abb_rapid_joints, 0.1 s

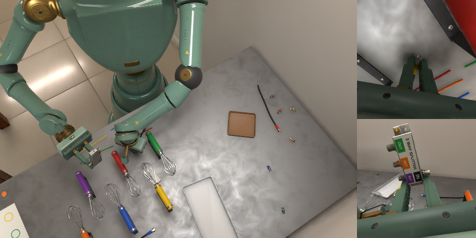R joints 16 47 -35 110 16 -1 19, 522 -171 243, 79 61 -2, 60 -78 19, 25. L joints 70 -6 -109 61 98 -77 64, 423 -54 13, -1 1 -100, -53 -85 -1, 11. Torso joints 404. Base. Camera 896 43 1337, -40 7 -92, 19 98 0
T_ROB_R: MoveAbsJ [16.0,46.6,-34.8,109.6,15.6,-1.2,18.7], vmax, fine, tool0;
T_ROB_R: g_MoveTo 24.9;
T_ROB_L: MoveAbsJ [70.4,-5.8,-109.4,60.6,97.8,-77.2,63.6], vmax, fine, tool0;
T_ROB_L: g_MoveTo 11.1;
Set_torso [403.9];
Set_base [0.0,0.0,0.0];

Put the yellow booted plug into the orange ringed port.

T_ROB_R: g_MoveTo 0.0;
T_ROB_L: g_MoveTo 0.0;
